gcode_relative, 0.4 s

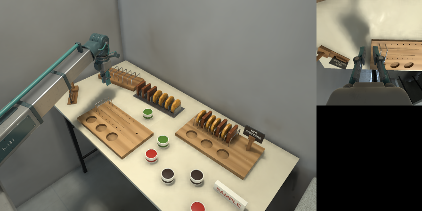R 770 263 914, 0 -1 -100, 9 -100 0, 19. Base. Camera 224 -673 1636, 54 54 -65, 71 -71 0

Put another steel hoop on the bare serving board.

G91 G1 X62.6 Y63.1 Z-4.0 A0.2 B-0.2 C3.7 S19.0
